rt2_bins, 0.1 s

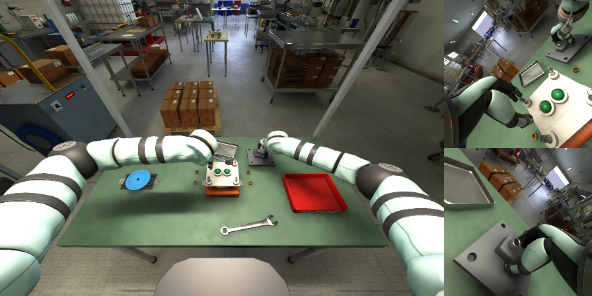R 616 -199 28, 0 0 -100, 100 0 0, 30, tips 13 17 104, 18 60 105, 3 60 106. L 470 40 152, -1 0 -100, -100 3 1, 39, tips 13 -13 105, 18 -65 105, 3 -65 105. Base. Head 0 42. Camera 119 -1 599, 69 0 -73, 0 -100 0

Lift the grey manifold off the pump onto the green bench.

0 128 128 128 128 128 128 206 128 128 128 128 128 128 128 128 128 127 120 128 128 128 128 132 128 128 128 128 128 128 128 128 128 128 128 128 128 128
